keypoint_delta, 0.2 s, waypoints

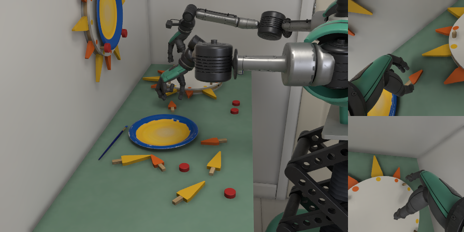R 8 521 1548, 14 98 -14, -62 20 76, 96, tips 15 -12 123, 24 104 125, 6 107 126, -10 40 66, -21 39 60. L -21 554 1230, 2 100 0, 99 -2 -15, 43, tips 15 -18 125, 24 -76 125, 6 -76 125, -10 -40 66, -21 -39 59. Base. Camera 603, -1 46 89, 100 3 0

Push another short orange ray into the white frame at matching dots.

R500500500i500502499m500500500r500500499l500500500 L500523501496501500505501501t500500499i500500500m500500500r500500500l501500499 B500500500
